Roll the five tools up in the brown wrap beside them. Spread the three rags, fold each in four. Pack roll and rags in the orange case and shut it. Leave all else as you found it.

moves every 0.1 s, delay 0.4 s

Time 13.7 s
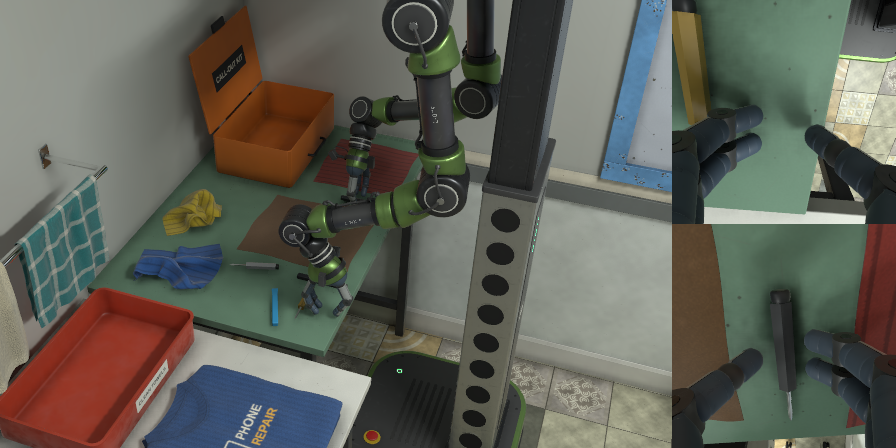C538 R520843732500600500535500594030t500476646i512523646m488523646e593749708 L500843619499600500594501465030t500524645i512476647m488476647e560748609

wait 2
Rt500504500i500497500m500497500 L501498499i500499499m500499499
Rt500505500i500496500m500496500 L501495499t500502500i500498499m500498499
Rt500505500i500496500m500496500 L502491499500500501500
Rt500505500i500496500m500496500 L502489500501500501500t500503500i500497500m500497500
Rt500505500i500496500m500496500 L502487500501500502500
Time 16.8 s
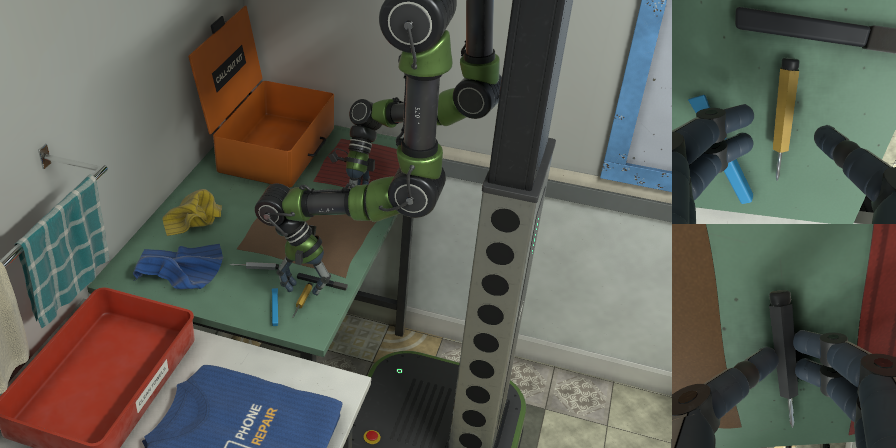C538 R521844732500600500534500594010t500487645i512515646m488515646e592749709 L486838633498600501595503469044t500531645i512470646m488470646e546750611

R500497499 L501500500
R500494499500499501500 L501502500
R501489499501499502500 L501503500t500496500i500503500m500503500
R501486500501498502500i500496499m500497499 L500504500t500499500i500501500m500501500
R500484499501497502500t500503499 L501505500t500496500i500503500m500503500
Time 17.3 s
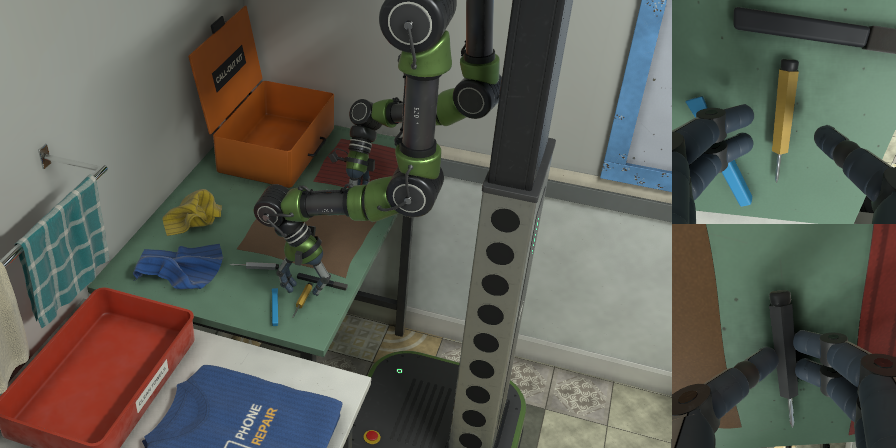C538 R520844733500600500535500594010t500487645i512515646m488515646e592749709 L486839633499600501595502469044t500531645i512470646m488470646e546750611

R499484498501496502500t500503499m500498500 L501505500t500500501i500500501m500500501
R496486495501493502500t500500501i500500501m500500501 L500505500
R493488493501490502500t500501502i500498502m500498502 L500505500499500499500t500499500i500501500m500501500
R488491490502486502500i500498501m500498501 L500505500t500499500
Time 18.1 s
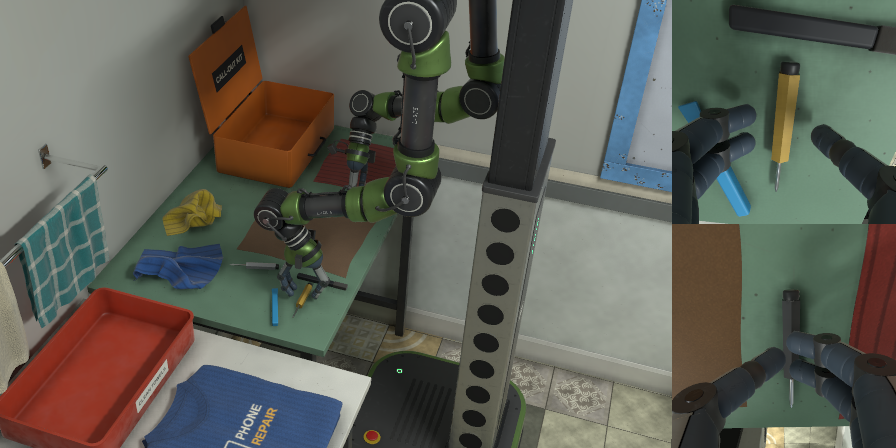C538 R518836731496600502524499597000t500493645i512510647m488510647e595749708 L486842633499600500595501469039t500528646i512472647m488472647e544750612

Rt500511494i500492496m500492496
Rt500512494i500491496m500491496
Rt500505498i500496498m500496498
R503500501500502500500t500500501i500500501m500500501 L501498500
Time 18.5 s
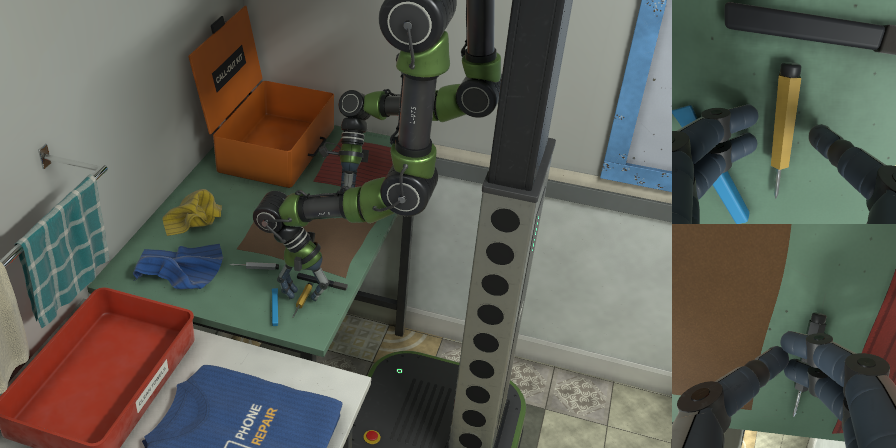C538 R513834727494600503507497600000t500495645i512506647m488507647e593749710 L486844633500600500595500469037t500527646i512473647m488473647e543750612

R504500503500504499500t500499501 L501497500t500502500i500499500m500499500
R507501505499507499500t500497500i500502500m500502500 L501495500
R508501506499509498500t500492501i500505500m500505500 L501494500t500503500i500497500m500497500
R509502506499510498500t500490501i500507500m500507500 L501493500
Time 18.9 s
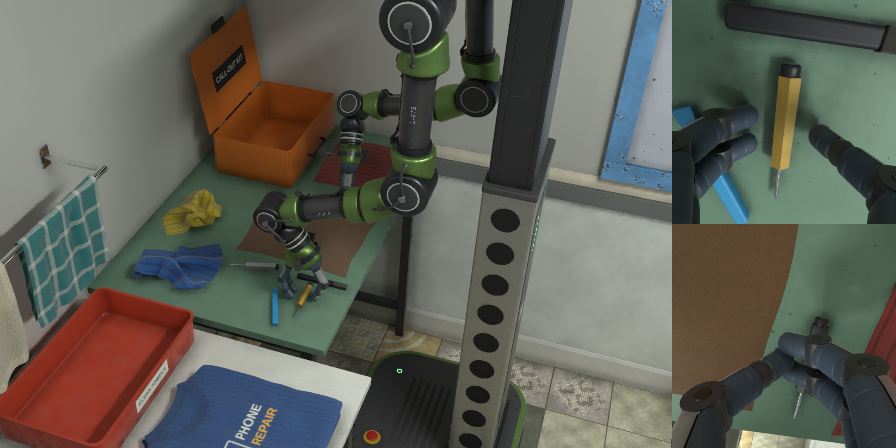C538 R513834727494600503506497600000t500498643i512505645m488505645e593749711 L486844633500600500595500469036t500527646i512473647m488473647e543750612

R509502507499510498500 L501493500500500501500t500503500i500497500m500497500
R509502507499509499500t500494500i500505500m500505500 L501493500
R509501507498509499500t500494500i500505500m500505500 L501493500t500503500i500497500m500497500
R509501506499510498500 L501493500
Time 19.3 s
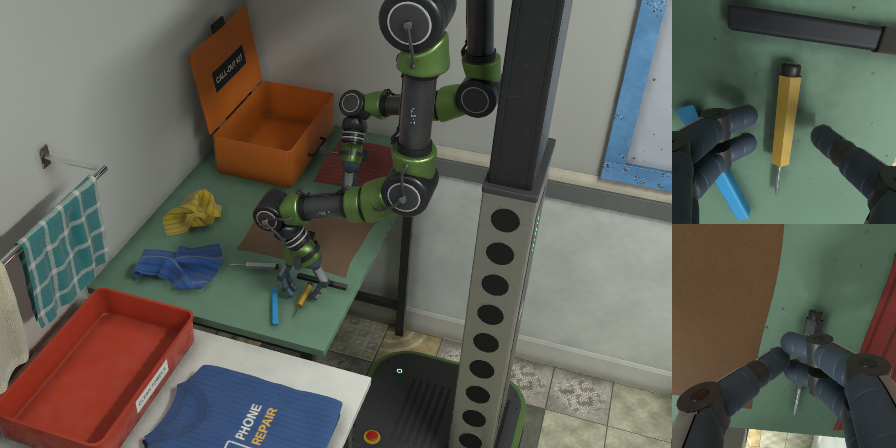C538 R515835728496600503514498599000t500492645i512508646m488508646e594749709 L486842633500600500595500469041t500529646i512472647m488472647e544750612

R509501506499509498500t500496500i500504500m500504500 L501494500t500502500i500498500m500498500
R507501505499507498500t500498500 L501495500501500501500
R505501504499505499500 L501496500
hold
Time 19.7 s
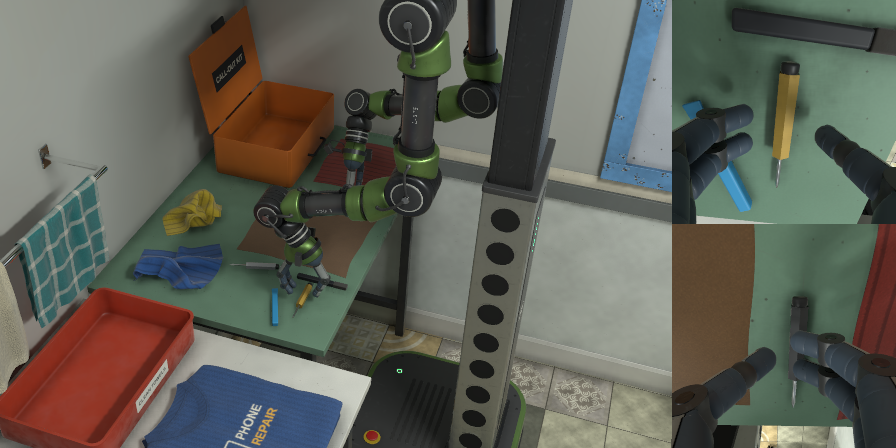C538 R518835731498600501526500597014t500484645i512515646m488515646e594749708 L486840633499600500595501469046t500532646i512469647m488469647e545750611

L501499500500500500500
R502500500
hold
hold
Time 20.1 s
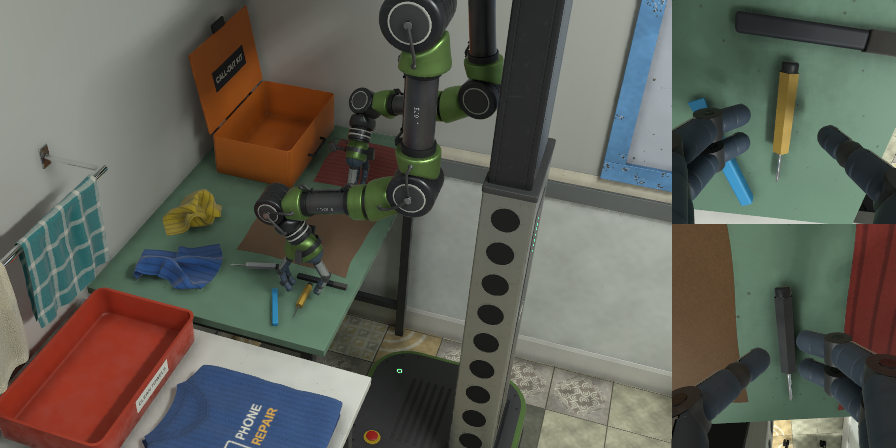C538 R520836733500600500534500594020t500481645i512518646m488518646e595749707 L486838633498600501595502469049t500534646i512468647m488468647e546750611

hold
hold
R501499499 L501499499
hold
hold
R501499500
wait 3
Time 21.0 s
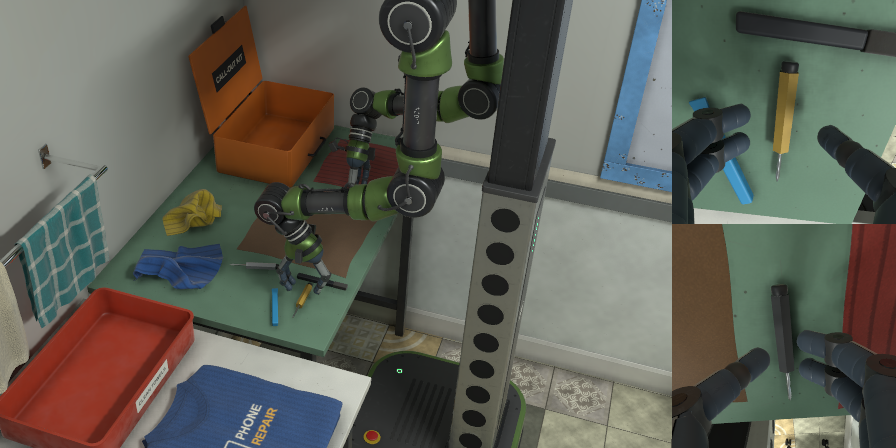C538 R521836733500600500534500594020t500481645i512518646m488518646e595749707 L487838633498600501595502469049t500534646i512468647m488468647e546750611

Rt500494502i500506502m500506502
Rt500478505i500522505m500522505
Rt500462504i500536504m500536504
Rt500455498i500547498m500547498
Rt500467495i500536495m500536495
Rt500480495
hold
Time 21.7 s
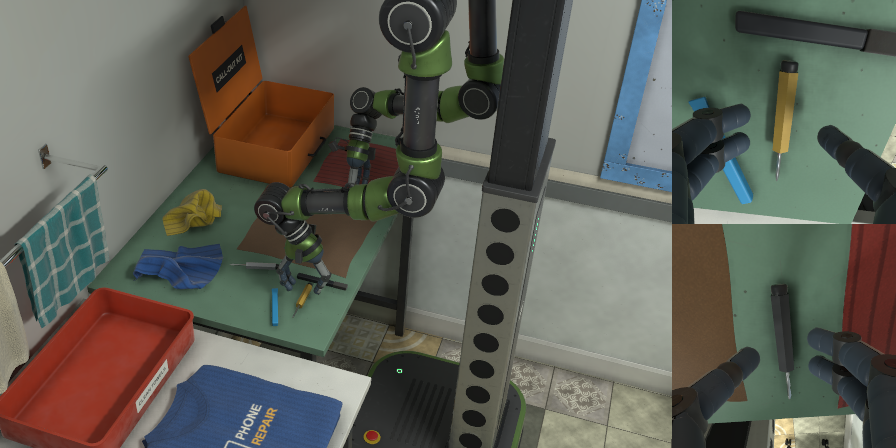C538 R521836733500600500534500594047t500467649i512531650m488531650e595749707 L487838633498600501595502469049t500534646i512468647m488468647e546750611

hold
Rt500499500i500501500m500501500
Lt500505501i500495501m500495501
Lt500517503i500483503m500483503
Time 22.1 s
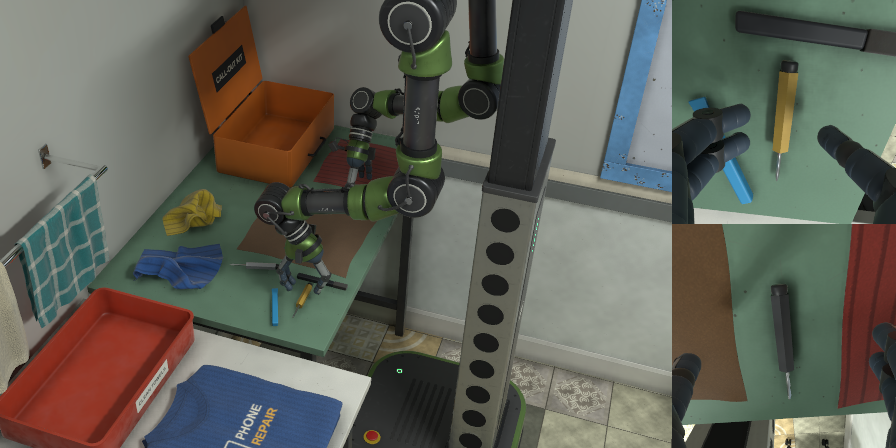C538 R521836733500600500534500594126t500427646i512572647m488572647e595749707 L487838633498600501595502469049t500534646i512468647m488468647e546750611

Lt500527503i500470502m500470502
Lt500531499i500468499m500468499
Lt500523497i500476497m500476497
Lt500515497i500486497m500486497
hold
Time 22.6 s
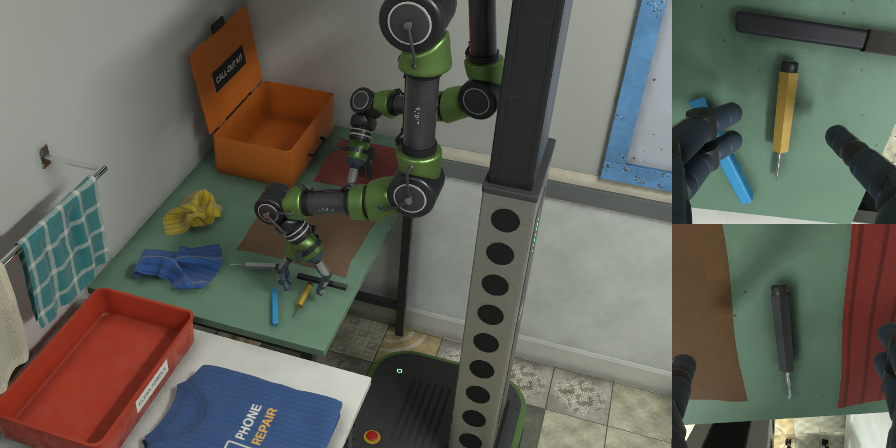C538 R521836733500600500534500594126t500425645i512574647m488574647e595749707 L487838633498600501595502469081t500550649i512451650m488451650e546750611

hold
Rt500503500i500497500m500497500 Lt500498500i500502500m500502500
Rt500511500i500489500m500489500 Lt500489500i500511500m500511500
Rt500512500i500488500m500488500 Lt500489500i500511500m500511500
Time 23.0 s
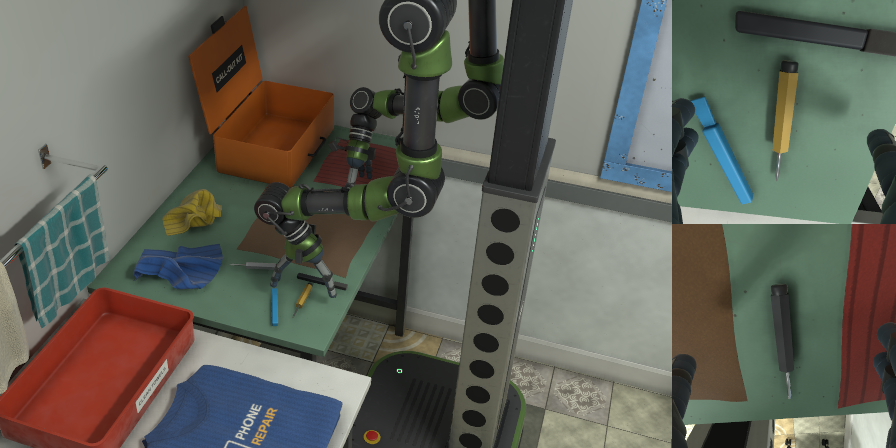C538 R521836733500600500534500594126t500425645i512574647m488574647e595749707 L487838633498600501595502469126t500574646i512427647m488427647e546750611

Rt500511500i500489500m500489500 Lt500490499i500510499m500510499
Rt500511500i500489500m500489500 Lt500490499i500510499m500510499
Rt500511500i500489500m500489500 Lt500489500i500511500m500511500
Rt500511500i500489500m500489500 Lt500489500i500512500m500512500
R501500500t500511499i500489499m500489499 Lt500488499i500512498m500512498
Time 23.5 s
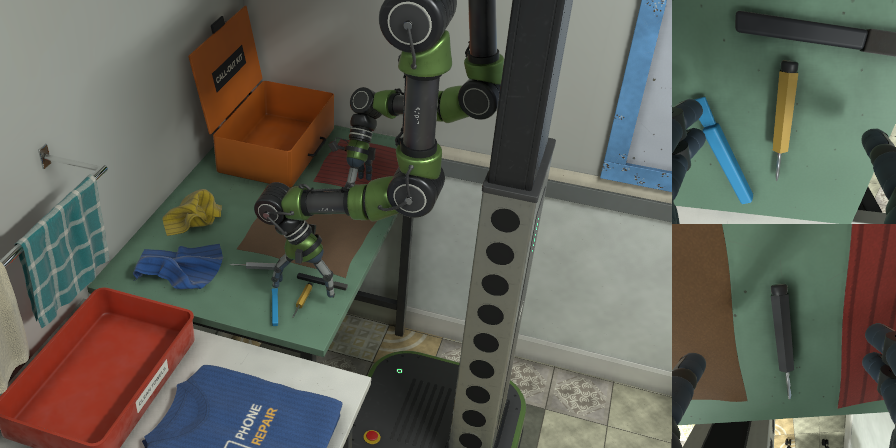C538 R521836733500600500534500594112t500435646i512564647m488564647e595749707 L487838633498600501595502469112t500566646i512436647m488436647e546750611

Rt500511495i500489495m500489495 Lt500489495i500512494m500512494
Rt500511489i500488489m500488489 Lt500488490i500513488m500513488
Rt500513485i500488485m500488485 Lt500487485i500513486m500513486
Rt500511489i500489489m500489489 Lt500488488i500511490m500511490
